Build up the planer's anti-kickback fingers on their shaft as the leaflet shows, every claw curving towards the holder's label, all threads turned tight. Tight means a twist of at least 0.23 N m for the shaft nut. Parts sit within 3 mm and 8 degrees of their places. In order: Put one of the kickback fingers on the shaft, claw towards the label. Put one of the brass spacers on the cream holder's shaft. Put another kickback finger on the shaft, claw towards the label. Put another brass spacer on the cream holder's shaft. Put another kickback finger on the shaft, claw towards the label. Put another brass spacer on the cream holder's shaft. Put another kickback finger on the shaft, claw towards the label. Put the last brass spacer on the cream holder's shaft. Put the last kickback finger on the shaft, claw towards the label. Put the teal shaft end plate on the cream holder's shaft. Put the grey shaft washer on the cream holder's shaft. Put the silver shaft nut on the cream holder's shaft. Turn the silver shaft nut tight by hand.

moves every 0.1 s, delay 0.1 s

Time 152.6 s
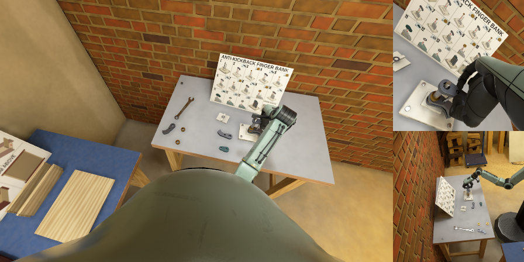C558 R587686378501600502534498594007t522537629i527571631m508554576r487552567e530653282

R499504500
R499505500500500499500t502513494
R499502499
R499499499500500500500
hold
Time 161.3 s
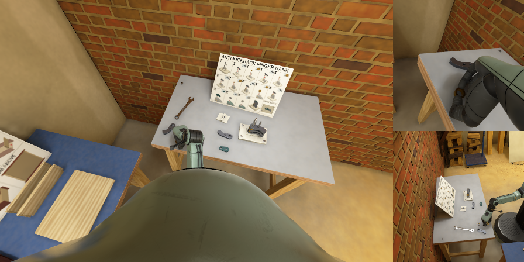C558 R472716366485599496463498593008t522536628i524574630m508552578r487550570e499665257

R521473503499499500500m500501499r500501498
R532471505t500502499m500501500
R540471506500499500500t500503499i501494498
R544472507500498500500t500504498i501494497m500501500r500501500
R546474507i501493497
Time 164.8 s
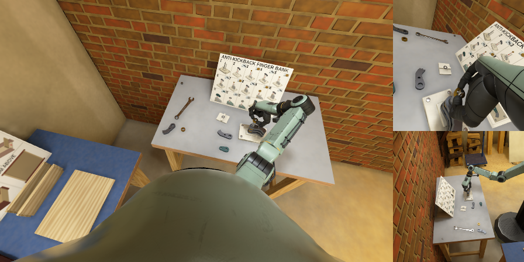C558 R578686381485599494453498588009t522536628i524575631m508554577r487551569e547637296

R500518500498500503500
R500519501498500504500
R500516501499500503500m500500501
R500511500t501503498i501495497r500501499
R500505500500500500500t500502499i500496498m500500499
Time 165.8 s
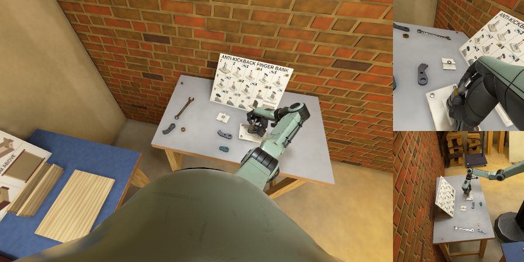C558 R578697381479597491453498588009t523536629i524574630m508554577r487551569e550633299

Rt500499500i500501500r500501499
hold
R500499500t500499500i500501500
Rt500499500i500501500
Rt500496501i500503500
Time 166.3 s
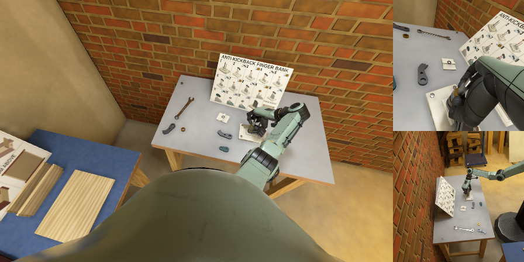C558 R578697381479597491453498588011t523534629i524576631m508554577r487552568e550633299

Rt500496500
Rt500498500m500500501r500499501
R500498500i499502500m500499506r500498505
R500492500t500497500i499505500m500500507r500499506
R500483500t500494500i499508500m500500507r500499507
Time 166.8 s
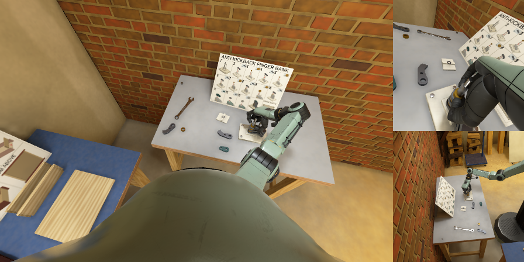C558 R578696381479597491453498588016t522531629i523580631m508553580r487550571e550633299

R499472500t499491502i499510501m500500507r500499506
R498464500t497490508i498511507r500498505
R491463500500502499500t495489513i497511512m500499504
R481468500499504499500t498490516i498509515
R467483500499507498500t500494510m500500501r500500501
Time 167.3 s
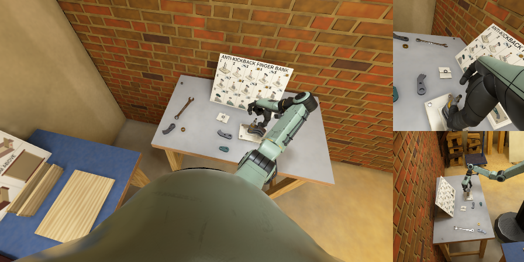C558 R575679381481598492455498589040t519516640i520597641m508552589r487548579e548635298

R457496501499508498500i500502505
R450504501498509498500
R448506502498510497500
R446509501499510497500t500499500
R446510500499509497500
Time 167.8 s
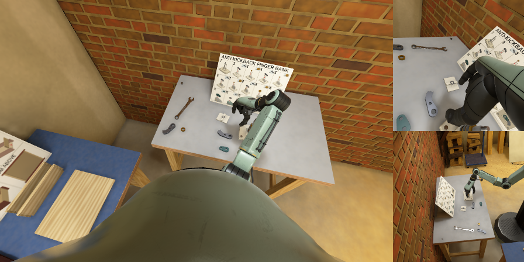C558 R548679381485599493473503596045t520512647i519601649m508552590r487548580e527651289

R447510501499509497500
R447509502499509498500
R447510501498509498500
R447510501498509497500
R447510501498510497500
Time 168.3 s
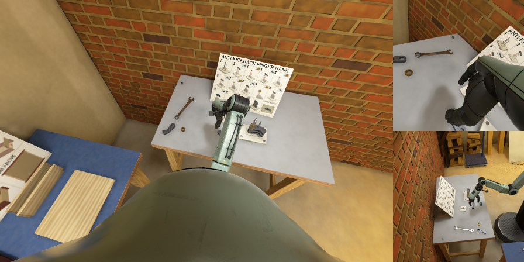C558 R521684382489599492489507599046t520511647i519601649m508552590r487548580e513657282

R447509501498510498500
R446509501498509498500
R447510501498509497500
R447510501498509497500
R447510502498509498500
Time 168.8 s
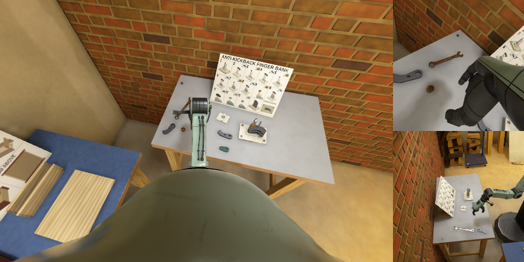C558 R492689383493599489509511599046t520511647i519601649m508552590r487548580e500660278

R448512502498509498500
R450515502498509498500
R456517501498509498500
R463519501498508499500
R475520501498505499500
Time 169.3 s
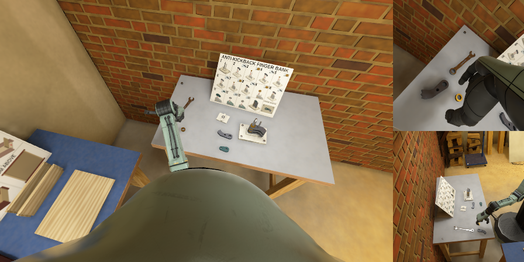C558 R466697384495599486526515595046t520511647i519601649m508552590r487548580e489658281

R488517501499503500500
R496511500500502500500
R500504499
hold
hold
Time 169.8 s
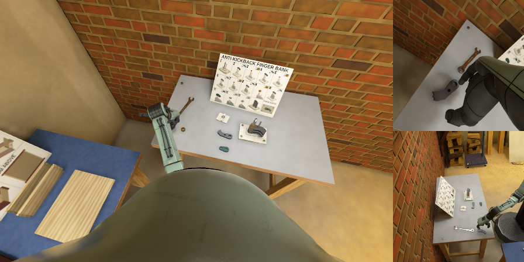C558 R461703384495599485531516594046t520511647i519601649m508552590r487548580e486657283

R499506501
R498512502
R497513502
R498511501
R499509500
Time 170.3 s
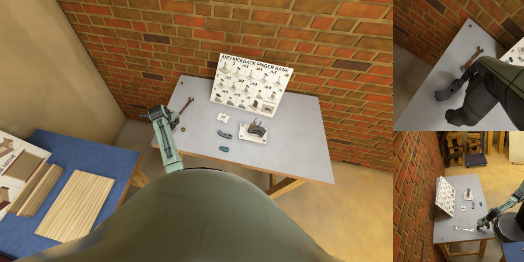C558 R460708385495599485531516594046t520511647i519601649m508552590r487548580e486657283

R501508501
R505505504
R509501509500501501500
R509500516500502501500
R507500521500502500500
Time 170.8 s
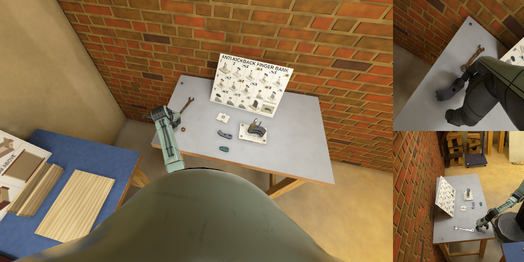C558 R463710389494599485532516593045t520511647i520599649m508552590r487548580e486656286

R500500522500502500500i500503499
R493500521500502500500
R486500517500502500500
R481500512i500503500
R478500505501502500500
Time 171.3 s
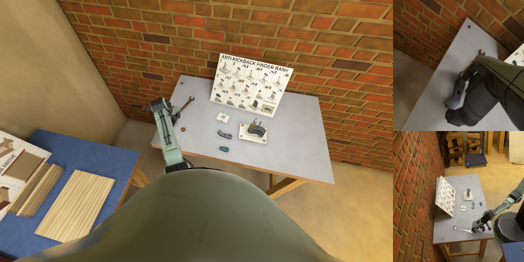C558 R458710398494599485535516592046t520511647i519601648m508552590r487548580e482650296

R477500498i500502501
R480501490500502500500
R483500484i500499501
R488500480500502500500
R493501478i501497500
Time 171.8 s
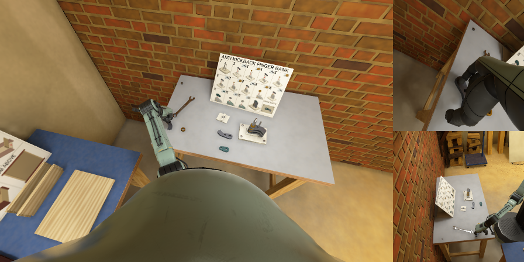C558 R448710394494599486538515591048t520511647i519604649m508552590r487548580e478650294

R495501481499501500500i501497500
R497500486499501500500t499500500i500496500
R498498493
R500496498
R500491501
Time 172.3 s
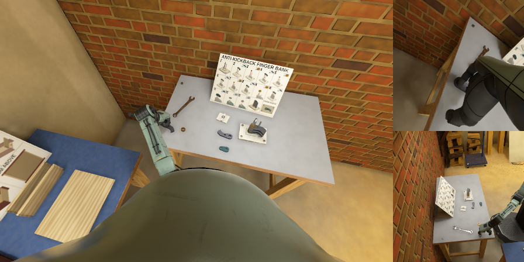C558 R446710387494599486540516590046t519511647i519600649m508552590r487548580e479653288

R500487501i500499499
R500490500i500500499
Ri500501500
Rt501500500i500502500
hold
R501499501t501501499i500499497
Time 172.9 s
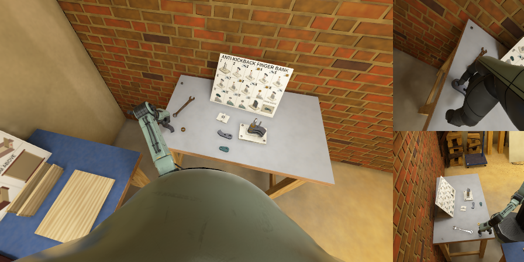C558 R446706387494599486540516590046t519511647i519600648m508552590r487548580e479653288

R503494501501502500500t500504493i500495491
R507489502502503499500t501508486i501492486
R517492504504506498500t502510483i502491486
R526498507505508497500t502510488i502491491
R527510507505509497500t501508495i501491497
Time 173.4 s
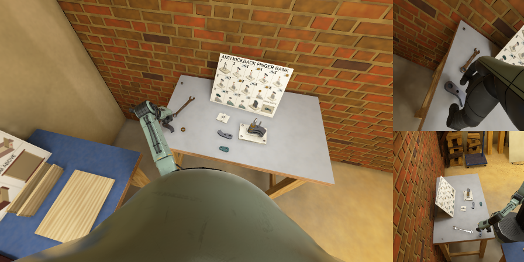C558 R453703389495600491548510587028t522523630i522588631m508552590r487548580e480654287

R521520505505508497500t500503498i500497499
R511521502504506498500i500497500
R503516500502504499500t500499500i500498500
R500508500t500502500
Rt501500500
